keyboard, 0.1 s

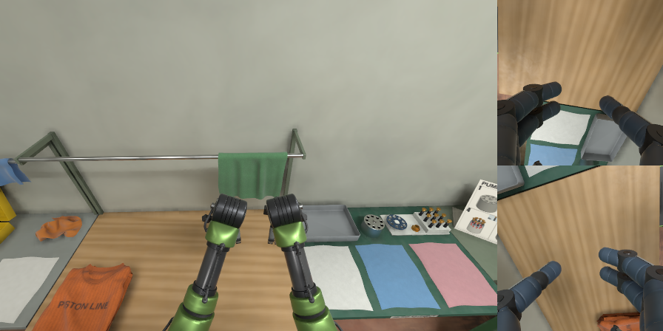R 88 644 454, -4 99 10, -14 9 -99, 40, tips 0 -29 146, 12 28 147, -12 28 147. L -53 646 456, 3 99 10, -19 -9 98, 41, tips 0 30 146, 12 -28 147, -12 -28 147. Base. Head 0 38. Camera 1860, 0 62 79, 100 0 0

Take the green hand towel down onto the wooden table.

R> d2 r12 w7 i1 z3 L> a1 r12 w7 i1 z2
